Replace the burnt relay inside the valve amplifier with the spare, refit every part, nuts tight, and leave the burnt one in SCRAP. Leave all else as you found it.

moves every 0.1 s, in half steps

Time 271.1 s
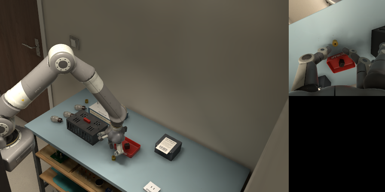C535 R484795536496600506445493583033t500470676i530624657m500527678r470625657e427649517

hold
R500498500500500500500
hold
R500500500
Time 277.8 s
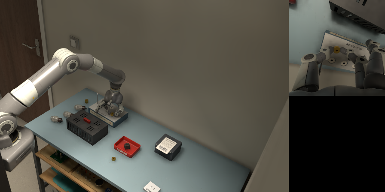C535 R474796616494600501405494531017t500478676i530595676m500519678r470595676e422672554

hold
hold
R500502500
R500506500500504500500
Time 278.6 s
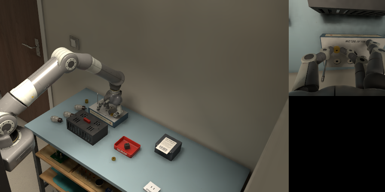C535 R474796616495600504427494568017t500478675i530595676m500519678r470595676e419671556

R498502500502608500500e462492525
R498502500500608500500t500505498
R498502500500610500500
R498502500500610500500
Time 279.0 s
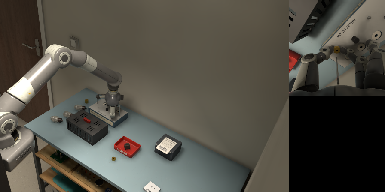C535 R474796616500600506502494600017t500478675i530595676m500519678r470595676e410670562

R500500500500610500500t500507498m500489496
R500500500500606500500t500508497m500487495
R500500500500594500500
R500500500500576500500m500487495
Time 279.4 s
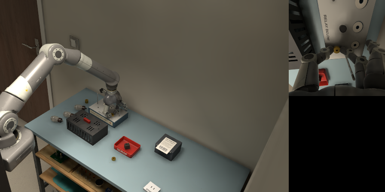C535 R474796616504600504573494569017t500478675i530595676m500519678r470595676e402672568

R500500500500544498500t500509497m500486495
hold
hold
hold
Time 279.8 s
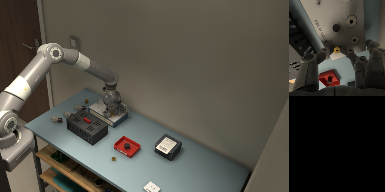C535 R474796616506600503585493553017t500478675i530595676m500519678r470595676e399673570

R500500500500496500500t500504499m500493498
R500498500500488500500t500501500m500499500
R500498500500462500500t500498500m500501500
R500500500500434500500t500497500m500502500e522490483
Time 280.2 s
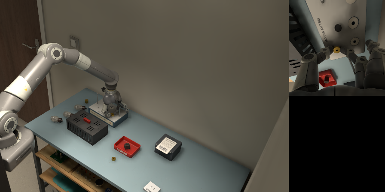C535 R474796616505600504576493564020t500477676i530595676m500520678r470595676e401672569

R500500500500412500500t500496500m500503500
R502500500500398500500t500496500m500503500
R502500500500394500500
R500500498500392502500i500504498m500502500r500504498
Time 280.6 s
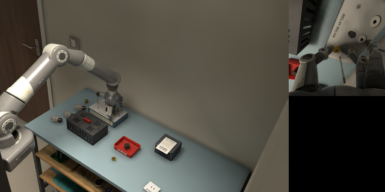C535 R474796616501600506513494599026t500474675i530595676m500523678r470595676e409670562

R500500500500392502500
R502500500502392500500e537506477
R500502500502392500500i500506497m500501500r500506497
R500502500500396500500i500513493r500513493
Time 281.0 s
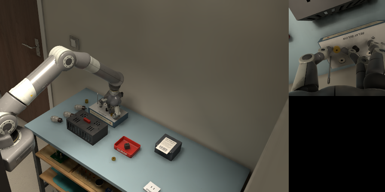C535 R474796616496600505435493576028t500473675i530600674m500525678r470599674e418671557

R500502500500408500500i500512493r500513493
R500502500500426500500i500508495
R500502500500458502500
hold
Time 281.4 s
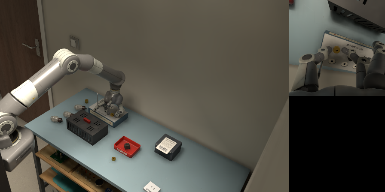C535 R474796616493600502405493531029t500473675i530611667m500525678r470612667e422673554

R500502502500500500500t500499501
hold
Rt500502501i500513490m500495500r500513490
Rt500504501m500494500
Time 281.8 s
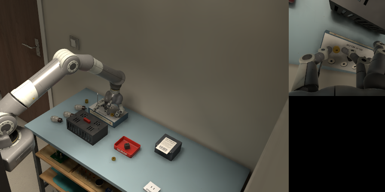C535 R474796616494600502405493530028t500473676i530615665m500524678r470615665e422673554

R500502500t500505500
Rt500503499i500503498m500496499
R500502500500506500500t500505498i500496503m500492497r500499501
R500502500500534500500t500508497i500493506m500487495r500495504
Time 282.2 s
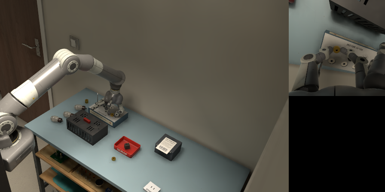C535 R474796616494600502405493531021t500476676i530623658m500520678r470623659e422673554

R500502500500566500500t500509497i500492506m500486495r500491507
R498502500500590502500t500509497i500492506m500486495r500492507
R498500498502604500500i500492506r500492506
R498500498500610500500i500492505m500487495r500492505e462488525
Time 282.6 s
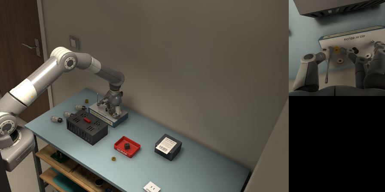C535 R474796616496600506443493582017t500478675i530613666m500519678r470613666e418670557

R498500500500610500500i500492505r500492505
R500500500500608500500i500492505r500492505
R498500500500610500500i500492505r500492505
R500500500500610500500i500492505
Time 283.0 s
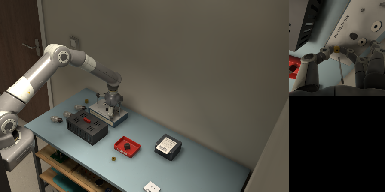C535 R474796616501600507523493597017t500478675i530603672m500519678r470603673e409670563

R500500500500606500500e451514536
R500500500500594500500
R500500500500576498500
R500500500500544498500
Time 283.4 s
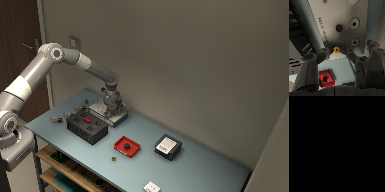C535 R474796616506600504581493558017t500478675i530598675m500518678r470600675e400673570

hold
hold
hold
R500500500500496500500t500504499m500493498
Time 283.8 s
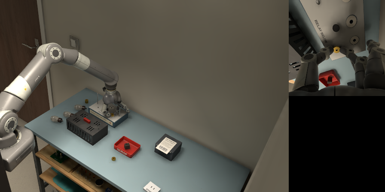C535 R474796616506600504584493553017t500478675i530598675m500519678r470600675e399673570

R500498500500488500500t500499500m500499500
R500498500500462500500t500498500m500501500
R500500500500434500500t500497500m500503500
R500500500500412500500t500497500m500504500
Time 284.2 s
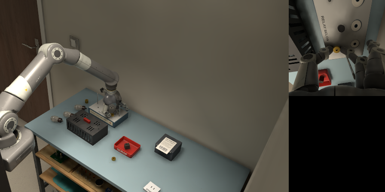C535 R474796616505600505566493575022t500476675i530598675m500521678r470600675e402671568

R502500500500398500500t500497500
R502500500500394500500
R500500498500392502500t500499500i500508496m500502500r500507496
R500500500500392502500e540504473
